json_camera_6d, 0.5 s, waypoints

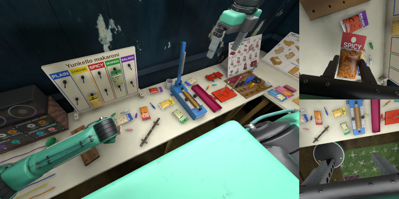R 265 -177 440, -1 63 77, 90 -34 28, 110. L -204 167 653, -21 26 94, -9 -96 25, 48. Base. Camera 746, 1 -63 -78
{"right": {"position": [0.265, -0.177, 0.440], "rotation": [-0.438, -0.699, 0.566, 0.899, -0.335, 0.282], "gripper": 0.110}, "left": {"position": [-0.204, 0.167, 0.653], "rotation": [-0.975, 0.031, -0.222, -0.087, -0.965, 0.248], "gripper": 0.048}, "base": [0.000, 0.000, 0.000]}

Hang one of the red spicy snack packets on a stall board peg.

{"right": {"position": [0.264, -0.177, 0.440], "rotation": [-0.439, -0.698, 0.566, 0.899, -0.336, 0.282], "gripper": 0.110}, "left": {"position": [-0.216, 0.094, 0.658], "rotation": [-0.850, -0.398, -0.344, 0.408, -0.912, 0.047], "gripper": 0.047}, "base": [0.000, 0.000, 0.000]}
